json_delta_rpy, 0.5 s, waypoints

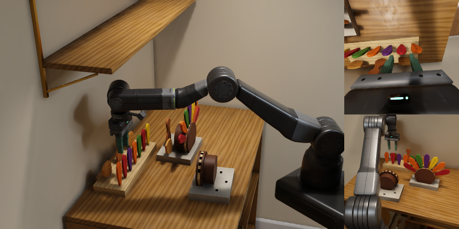R 577 532 172, 0 -1 -100, -56 83 -1, 43. Base. Camera -725 1341 1046, 70 -56 -44, -63 -77 -2

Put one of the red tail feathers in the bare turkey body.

{"arm": {"position": {"x": 0.3, "y": -0.6, "z": -5.1}, "rotation": {"roll": 0.1, "pitch": -0.1, "yaw": -0.1}}, "base": {"forward": -0.4, "left": 0.2, "turn_left": 0.0}}
